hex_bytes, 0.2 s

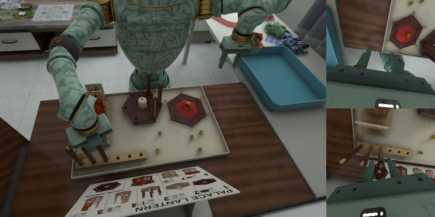R -175 557 249, 0 100 0, 84 0 54, 36. L 308 471 589, 1 100 0, -99 1 -11, 52. Base. Camera 721, 6 80 59, 100 -7 0

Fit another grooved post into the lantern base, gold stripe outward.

8047FC889800800800AB3800800800800800800863800800800
